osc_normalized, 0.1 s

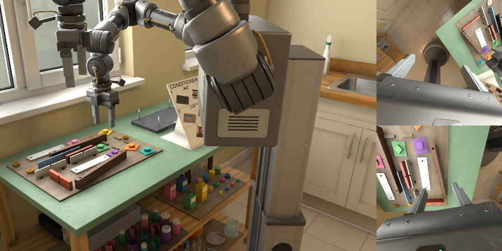R 459 -263 203, 0 0 -100, -87 49 0, 58. L 455 35 452, 0 0 -100, 0 -100 0, 110. Base. Camera 195 936 693, -3 -92 -38, -100 2 2

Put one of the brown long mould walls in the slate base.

[0.019, 0.027, -0.145, 0.000, 0.000, 0.000, 0.40, 0.000, 0.000, 0.000, 0.000, 0.000, 0.000, -1.00, 0.000, 0.000, 0.000]
